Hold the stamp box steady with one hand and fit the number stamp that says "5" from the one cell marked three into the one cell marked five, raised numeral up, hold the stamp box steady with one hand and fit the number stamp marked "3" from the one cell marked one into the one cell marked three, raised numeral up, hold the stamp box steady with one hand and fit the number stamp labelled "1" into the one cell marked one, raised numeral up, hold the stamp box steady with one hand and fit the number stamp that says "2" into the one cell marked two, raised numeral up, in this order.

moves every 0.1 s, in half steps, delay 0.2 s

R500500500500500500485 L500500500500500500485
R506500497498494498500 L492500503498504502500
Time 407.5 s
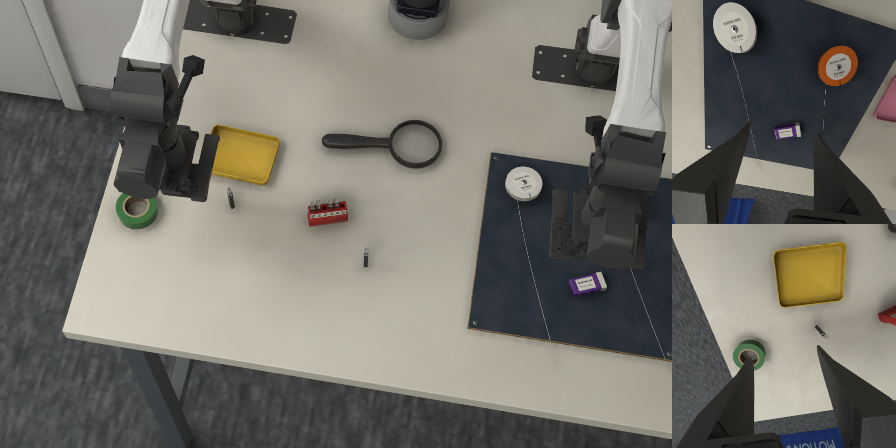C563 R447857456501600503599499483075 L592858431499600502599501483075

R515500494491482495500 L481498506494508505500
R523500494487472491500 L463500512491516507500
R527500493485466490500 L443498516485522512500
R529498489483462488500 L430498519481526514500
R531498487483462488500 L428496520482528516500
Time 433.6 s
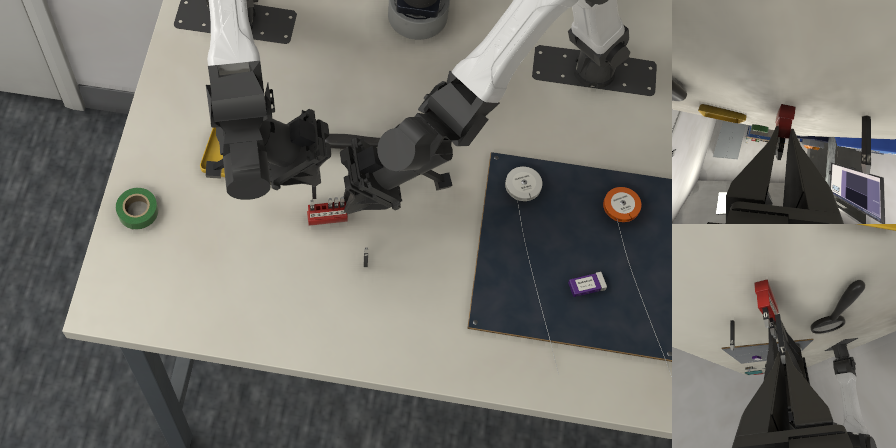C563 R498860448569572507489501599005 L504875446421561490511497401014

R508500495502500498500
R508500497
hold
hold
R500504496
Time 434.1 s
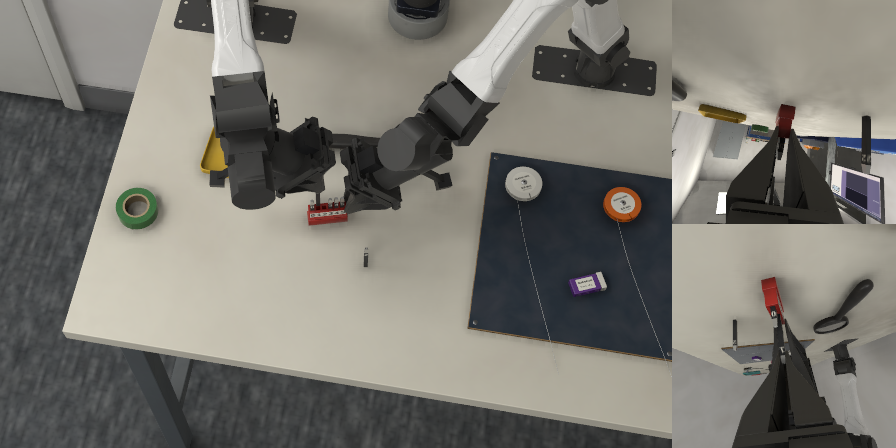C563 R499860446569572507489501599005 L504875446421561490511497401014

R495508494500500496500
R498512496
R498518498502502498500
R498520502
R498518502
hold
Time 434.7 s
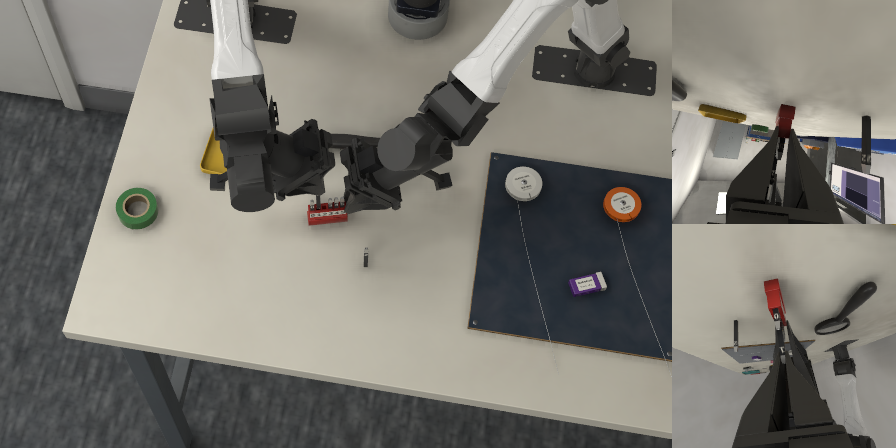C563 R498862446570571507489502599005 L504875446421561490511497401014

R498510502
hold
hold
R498514500500504498508
R498520500500504496500
R500530502
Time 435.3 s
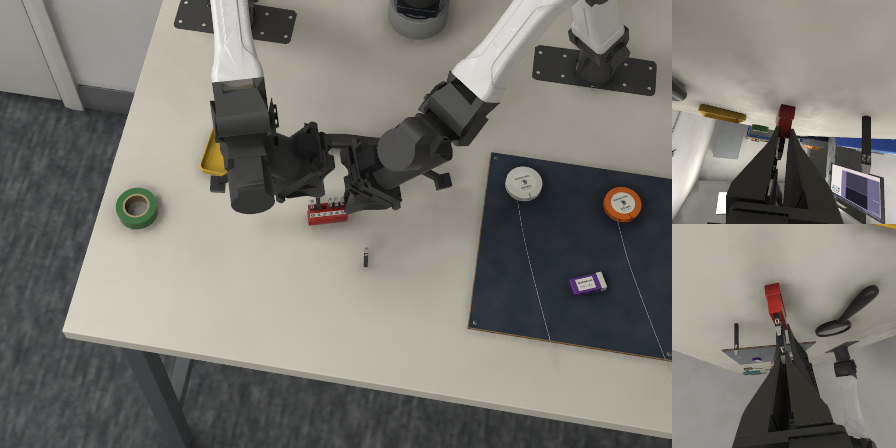C563 R498863446570571506489502599005 L504875446421561490511497401014

R502532502502502498500
R502532502
R500526502
R500522502
R502518502504500500519
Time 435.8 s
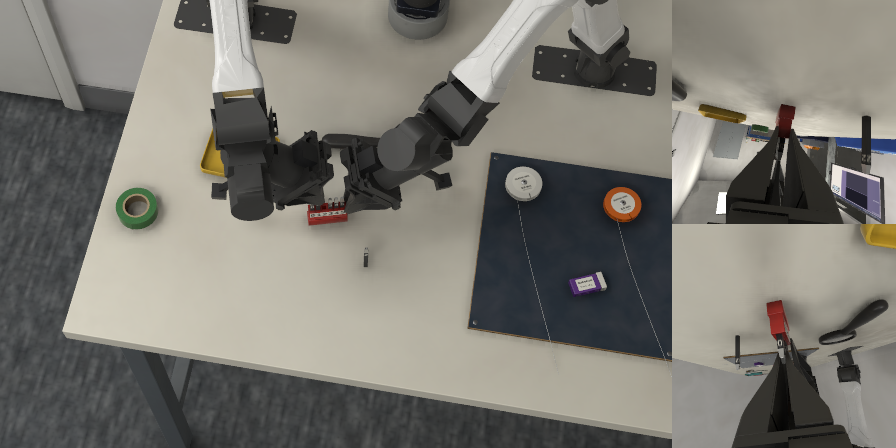C563 R498870446571571505491503600005 L504875446421561490511497401014

hold
hold
hold
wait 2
L513536513507498489514
hold
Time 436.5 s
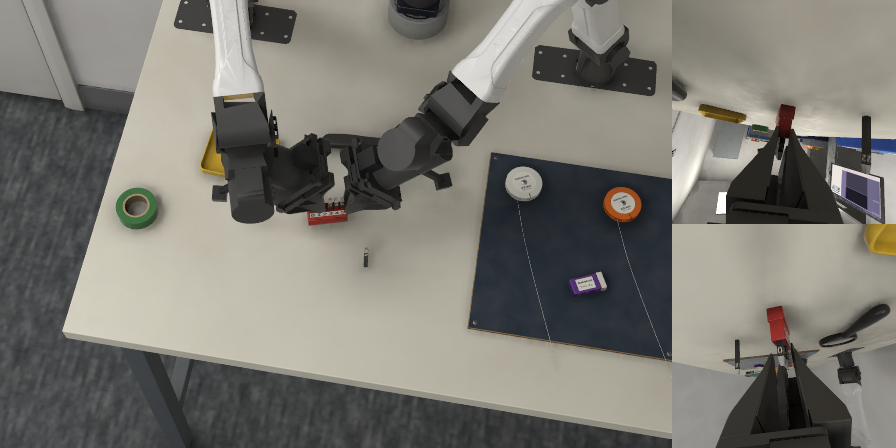C563 R498871446571571505491502600024 L504875446421561490511497401014

hold
hold
R494504499504500496510 L513512507503500494500
R479496494503498492500 L514472497498500502500
R471498491503496488500 L517438494496502504500
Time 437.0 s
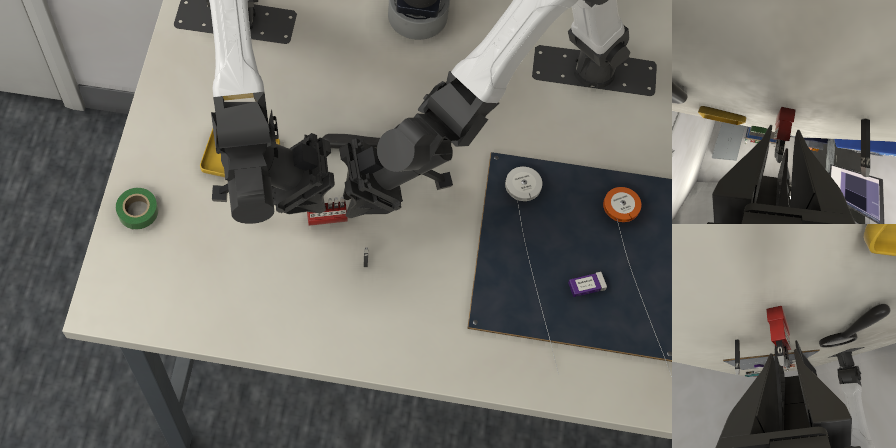C563 R498871446571570505491502600024 L505875446422562489512498401028

R473510489501498488500 L526414497
R483522494503498492500 L530424481
R494526501 L529454447499504506500
R500522504504500498500 L524484423499506508500
L520502420501506506500
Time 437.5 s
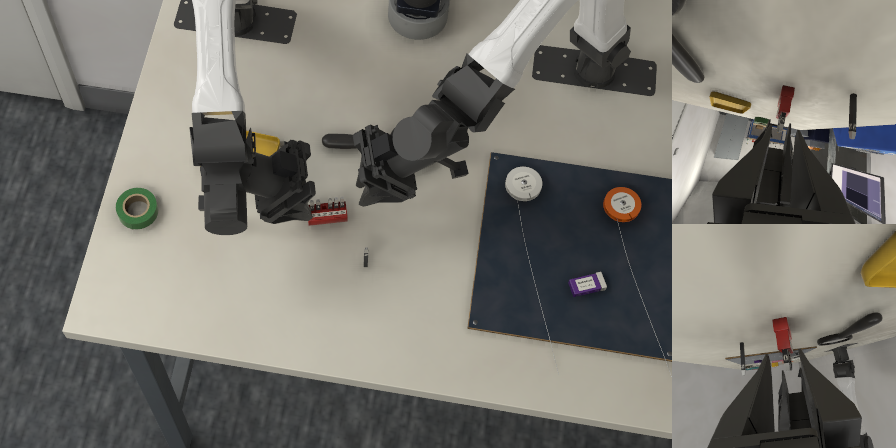C563 R493873445575566509488500599034 L511865444422561490511497401028

L515514432500506504500
L512518444
L512518461502504502500
L507512471
L504508483502502502500
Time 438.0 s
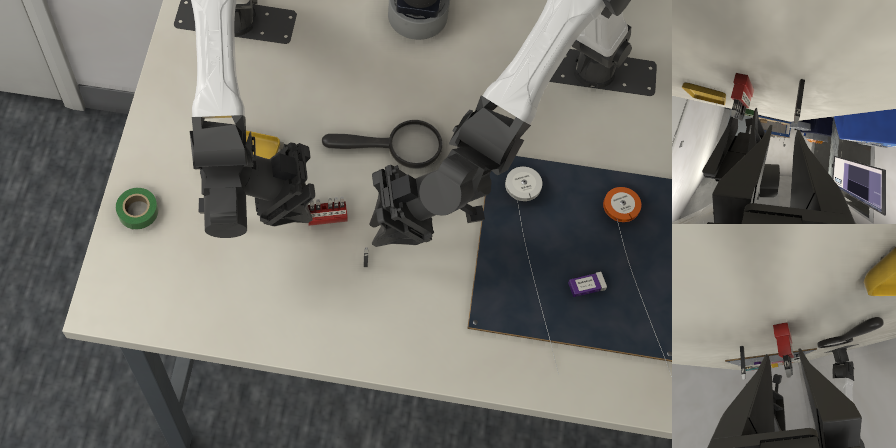C563 R493874445575566508488501599034 L515865427418557492507496400028

hold
L500504496
L500504496
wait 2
R509512505504498498492 L490510499500508500494
R515516505504496496500 L480518502500516500500
R512514503 L478522502500516500500
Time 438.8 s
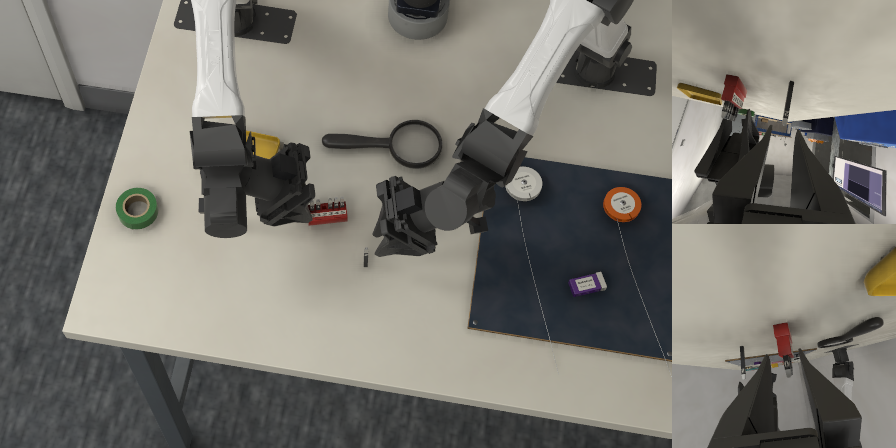C563 R493874445575566508488501599034 L516865425418557493506497400028

L476522504500512500500
L478518502
R506506503502498500500 L482514500
R504512504502498500485 L488508499
R500516504502498502500
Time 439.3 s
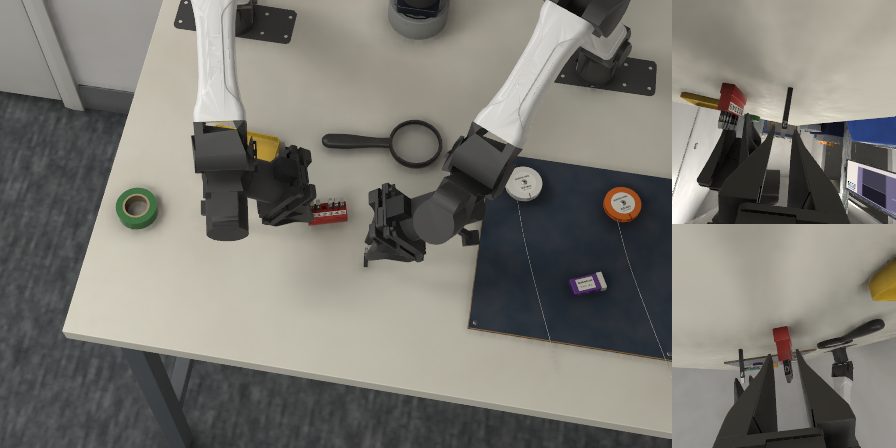C563 R494876445575565510487499599026 L512869425418557499498496400022

R499516506 L492502499500500502500
R499516506504498504500 L492502501500500502485
R501516506504498504496
hold
L496506502500502500497
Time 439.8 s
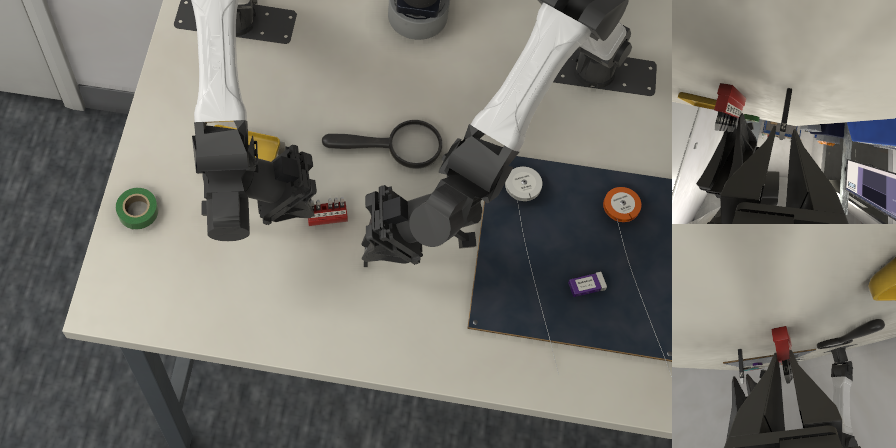C563 R494876445575565510487499599014 L511870425418557499498496400009

hold
hold
L494504503502502500508
hold
hold
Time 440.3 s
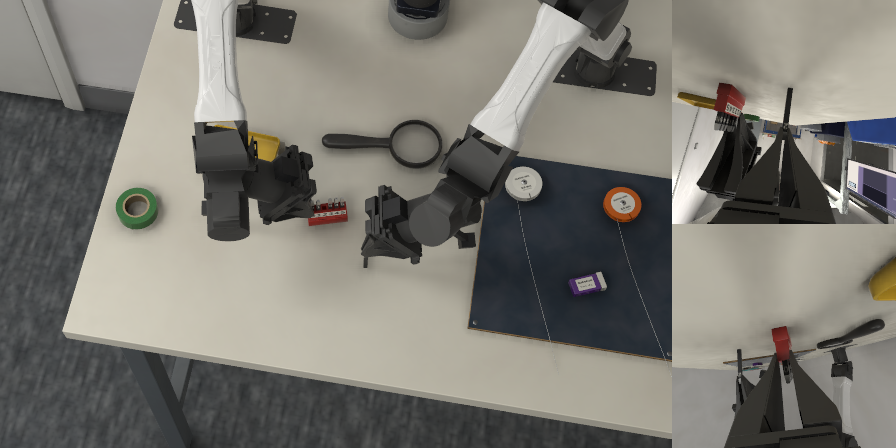C563 R494876445575565510487499599014 L511870425418557499498496400005

hold
hold
hold
hold
hold
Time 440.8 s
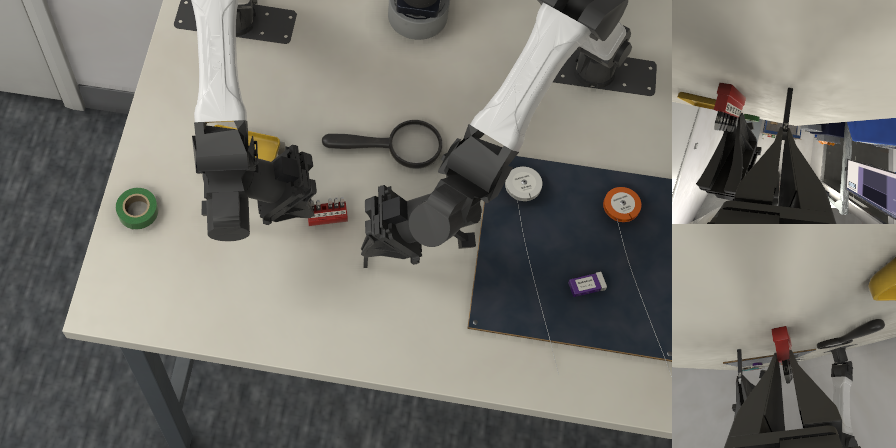C563 R494876445575565510487499599014 L511870425418557499498496400005

L493478507498500502504
L485454514498498502500
L470442535496492500500
L449440554496486498500
L440436559494486501500
L443440550494486503500
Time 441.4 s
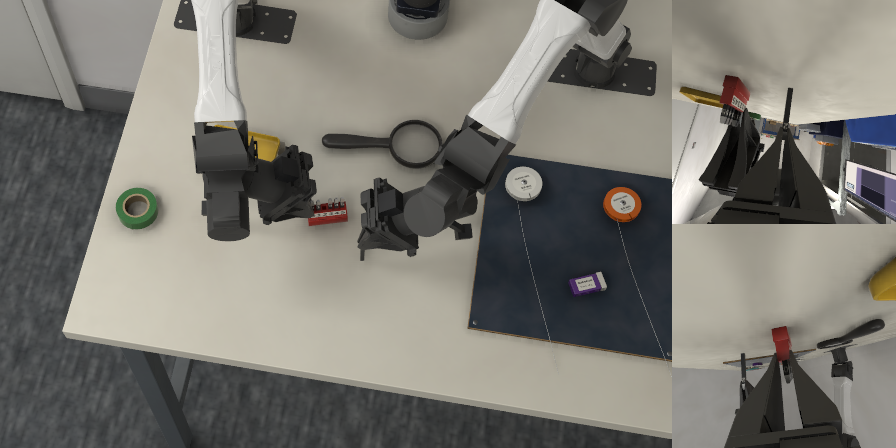C563 R494876445575565510487499599014 L507865429419558497501496400005

L460462542496488502500
L470482537498492500500
L481490530
L488490519
L493490511
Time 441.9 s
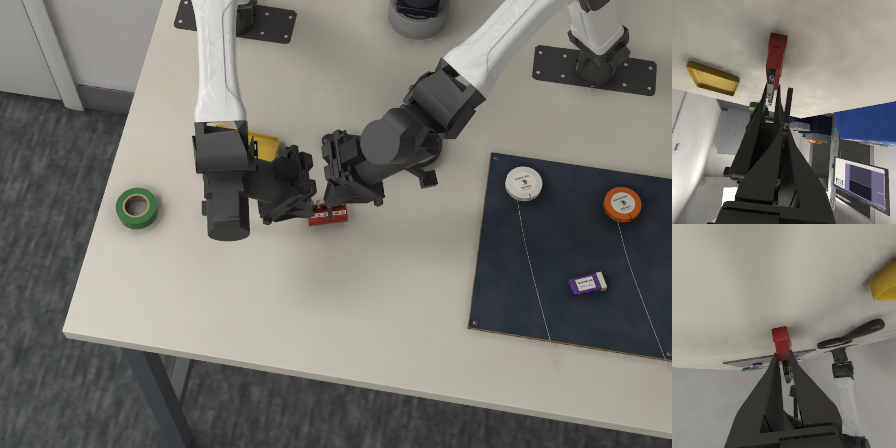C563 R494876445575565510487499599014 L497858440420559489510495401005

hold
hold
L497486506498498504500
L497486512498496504500
L497486512498496504500
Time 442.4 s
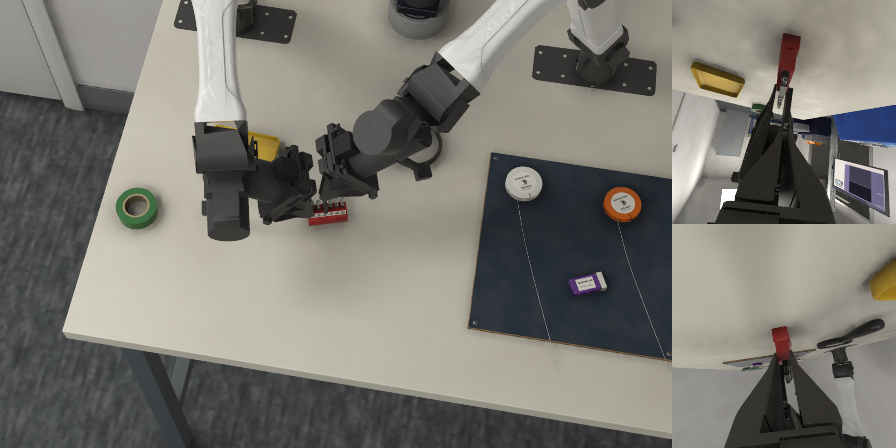C563 R494876445575565511487499599014 L496859442420559489510495401005

L499484510496496504500
hold
hold
hold
L498488502498498504500
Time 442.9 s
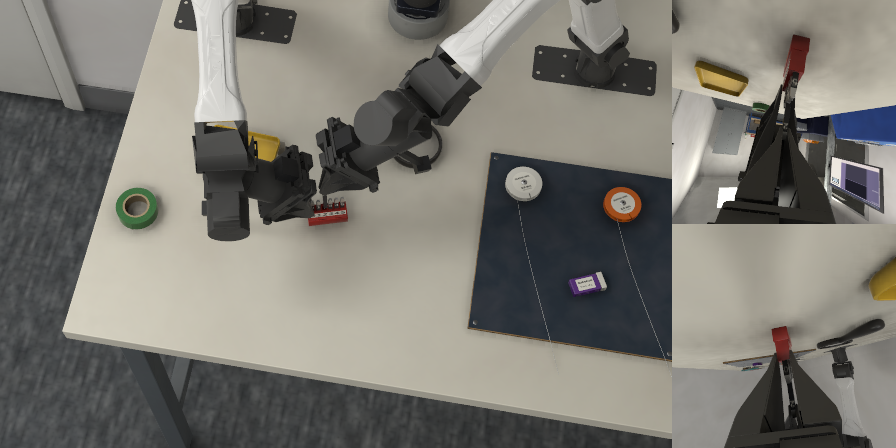C563 R494876445575565511487499599014 L496858444420559487513495401005

L498492504500498504500
L498510504
L498524502502500500500
L498522500
L500524502
hold
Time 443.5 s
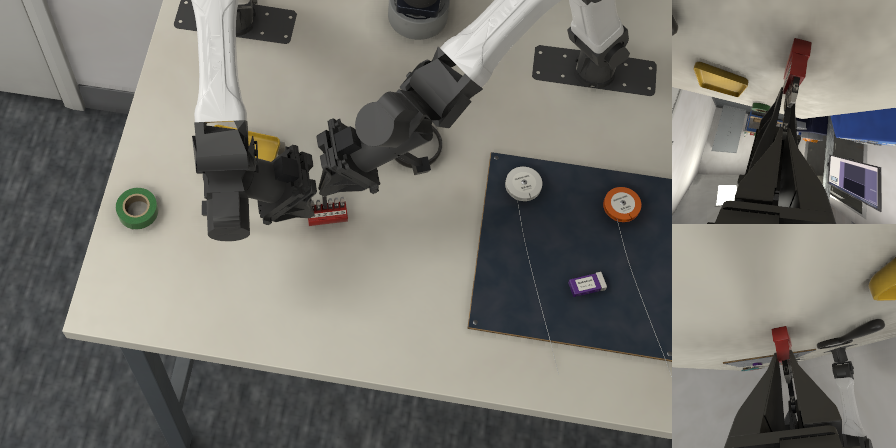C563 R494876445575565511487499599014 L496860445419558487513496401005

hold
hold
L509534511507500491500
L516544516511500487500
L518546516513500487500
hold
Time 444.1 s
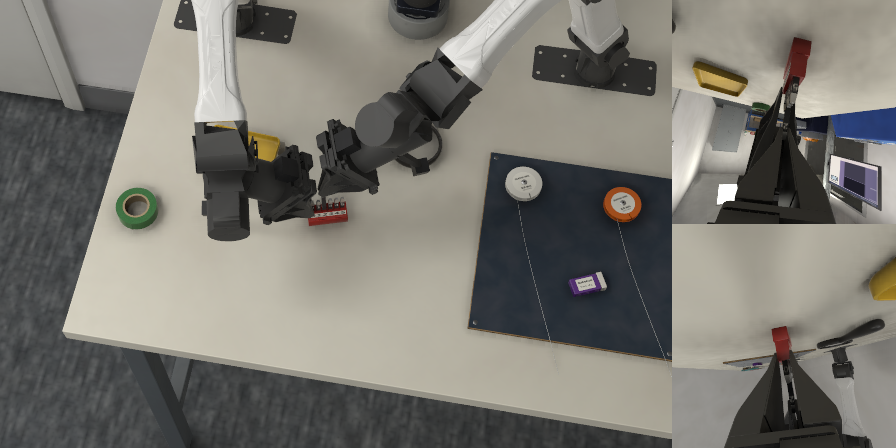C563 R494876445575565511487499599014 L495860445419558487513496401005

hold
hold
R498516504502498504508 L510536501506496495508
L507538491504494500500
L503542494
L502540498
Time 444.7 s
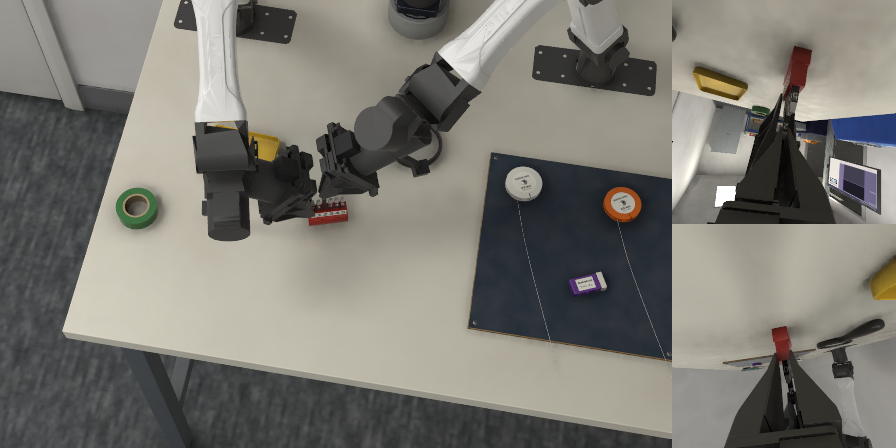C563 R494876445575565511487499599014 L496863444420558487514497401005

L502542500502498498500
L504546500
R502510504502498500500 L506550501
R506504503 L510552501505498491519
R506504503502498498500
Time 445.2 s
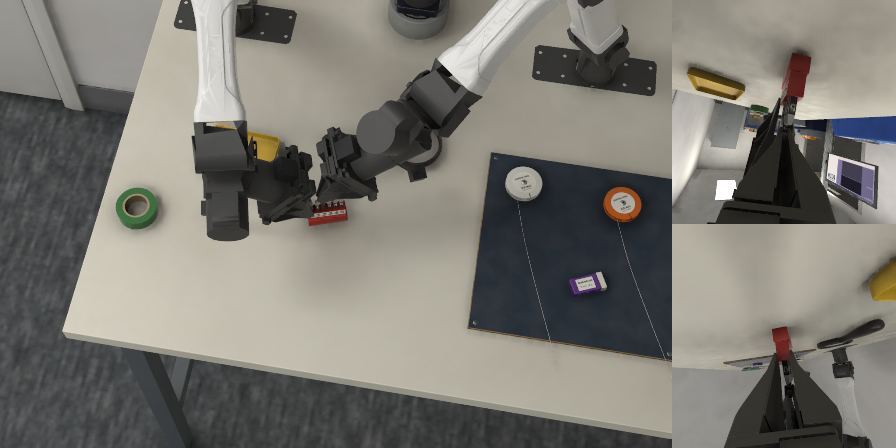C563 R494876445575565510487499599014 L495864444418555486515497401005

hold
hold
hold
hold
R506504503502498498526 L508486497498500500516
L516454496498500502500
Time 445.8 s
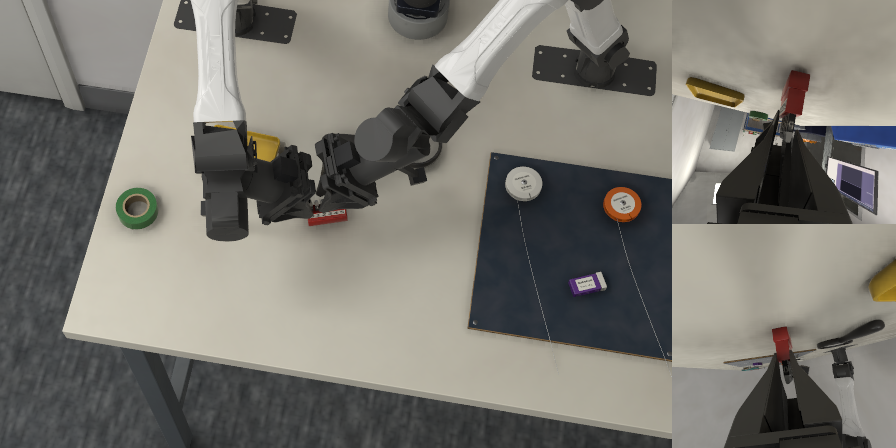C563 R494876445575565510487500599014 L495868444419557487515498401025

L543440508500492496500
R504500502 L566438515501486492500
R496482496498500500500 L575442528501482490500
R485460490496502500500 L574458536503482488500
R473438489 L570476535505484485500
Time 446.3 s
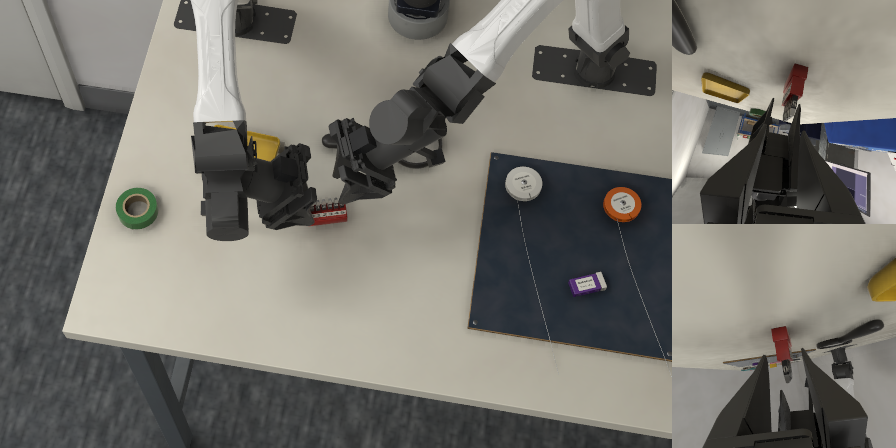C563 R494875445575565511487499599040 L504860447422561484520499402041

R459422490494504503500 L563486530505486485500
R448424499495514507500 L551490525505488487500
R445438508497524512500 L540492520503490490500
R447450514497526514500 L528492515501492494500
R454462517499526512500 L519492510502494496500
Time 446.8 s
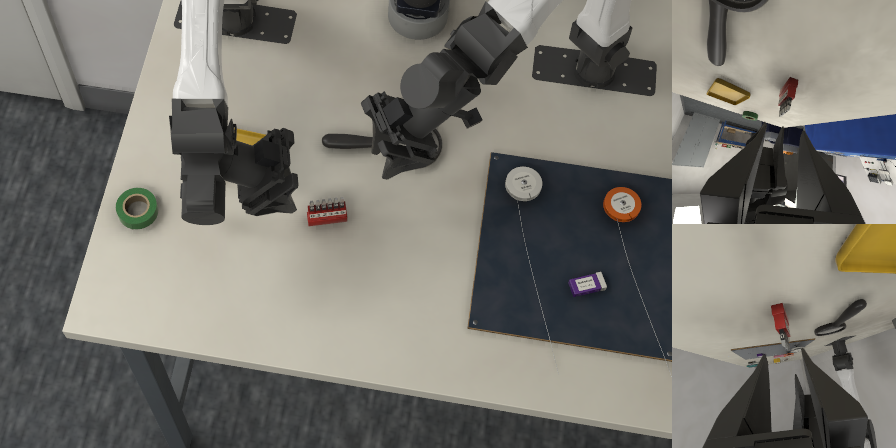C563 R486863445574567505493500600040 L518854453431569477531499405041

R459472516501522510500 L513494507
R467480512501518510500
R477486508499512508500
R485490508498508504500
R488492503498506502500
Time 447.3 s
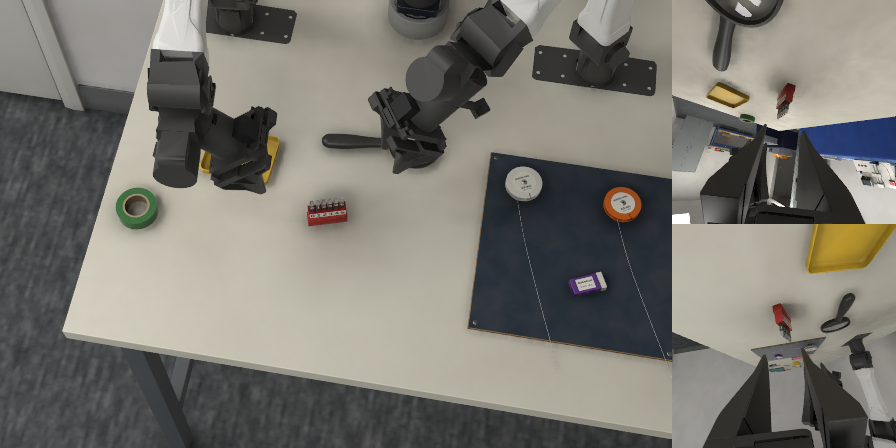C563 R477855447568573493510500599040 L521854454434571475534499406041

hold
hold
R496498502
hold
hold
hold
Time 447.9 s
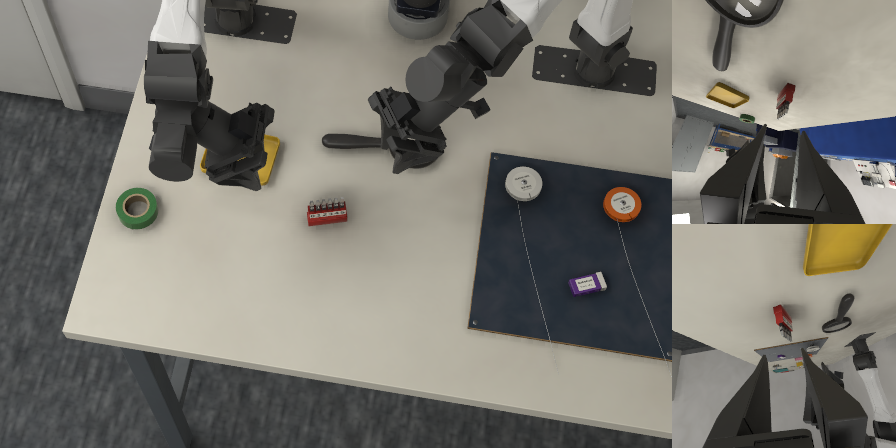C563 R476855448567573491513500599040 L521854454434571475534499406041

R496496500
hold
hold
hold
hold
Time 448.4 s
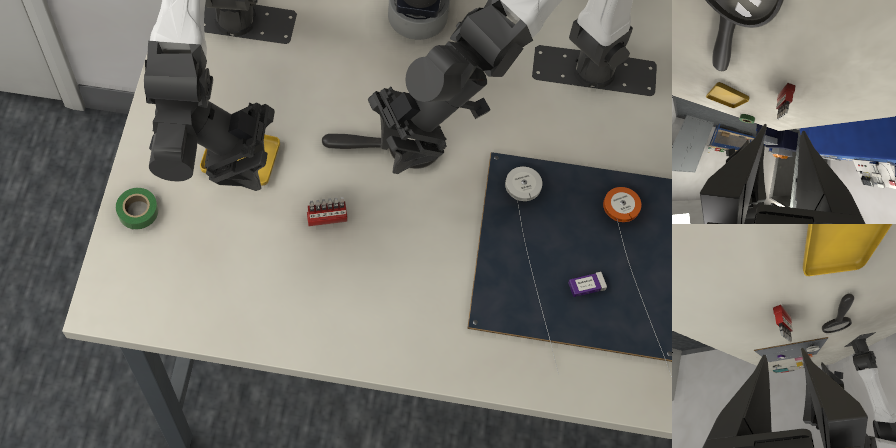C563 R476855448567573491513500599040 L521854454434571475534499406041

hold
hold
hold
hold
hold
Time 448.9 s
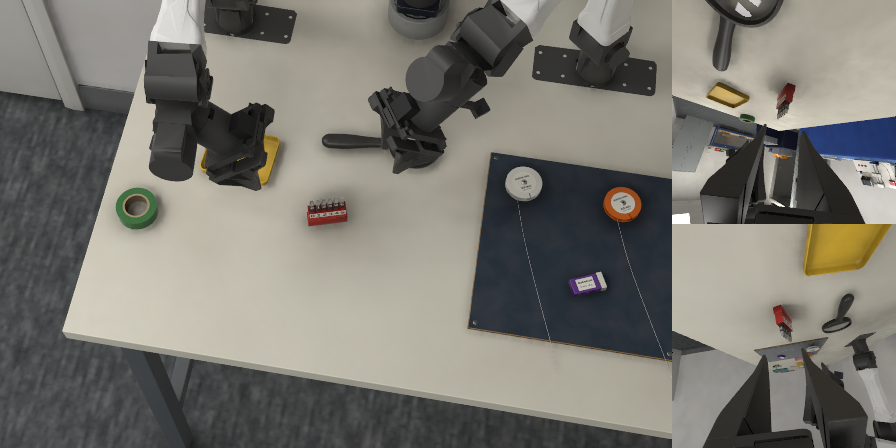C563 R476855448567573491513500599040 L521854454434571475534499406041

done
